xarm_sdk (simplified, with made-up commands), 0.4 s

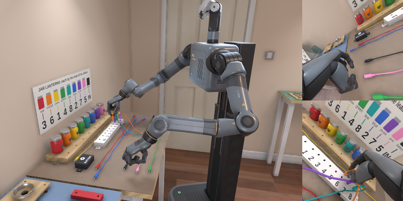R 608 -170 99, 5 -1 -100, 98 -20 5, 0, tips 24 41 122, 25 60 123, 6 44 75, -13 40 66. L 521 341 59, 1 0 -100, -100 -1 -1, 8, tips 17 -29 107, 25 -64 109, 6 -43 75, -13 -40 66. Base. Camera 597 1140 617, -17 -93 -31, -98 17 1
right.set_servo_cartesian([607.6, -169.8, 99.5, 177.2, -0.1, 78.5])
right.set_gripper_position(0)
right.move_thumb(24.3, 41.3, 122.1)
right.move_index(24.7, 59.8, 123.1)
right.move_middle(5.6, 44.0, 74.6)
right.move_ring(-13.1, 40.3, 66.5)
left.set_servo_cartesian([521.3, 341.2, 58.8, -179.7, 0.0, -89.2])
left.set_gripper_position(69)
left.move_thumb(17.5, -29.2, 107.3)
left.move_index(25.5, -63.7, 108.8)
left.move_middle(5.6, -43.4, 74.6)
left.move_ring(-13.1, -39.9, 66.2)
base.move(0.0, 0.0, 0.0)

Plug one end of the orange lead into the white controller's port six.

right.set_servo_cartesian([607.7, -170.0, 99.2, 177.1, -0.1, 78.5])
right.move_thumb(25.1, 49.3, 119.3)
right.move_index(24.7, 52.8, 120.8)
right.move_middle(5.6, 43.9, 74.6)
right.move_ring(-13.1, 40.3, 66.4)
left.set_servo_cartesian([521.4, 341.2, 58.9, -179.6, 0.0, -89.2])
left.set_gripper_position(74)
left.move_thumb(17.6, -29.1, 107.6)
left.move_index(25.5, -63.8, 108.8)
left.move_middle(5.6, -44.0, 74.0)
left.move_ring(-13.3, -39.9, 65.6)
base.move(0.1, 0.0, 0.0)
